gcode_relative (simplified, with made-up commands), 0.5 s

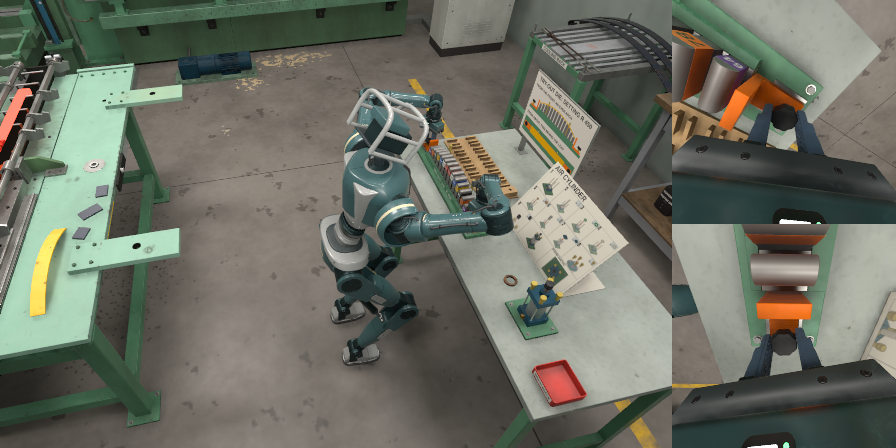R 417 -128 907, 0 -1 -100, 98 21 0, 32. L 433 416 908, 0 -1 -100, -34 94 0, 32. Base. Camera -416 -1195 2229, 16 66 -73, 97 -24 -1

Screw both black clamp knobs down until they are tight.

T1 G91 G1 X0.0 Y0.1 Z0.0 A-0.3 B-0.2 C-0.1 S42.0
T2 G91 G1 X0.0 Y0.0 Z0.0 A0.0 B0.0 C0.0 S46.7
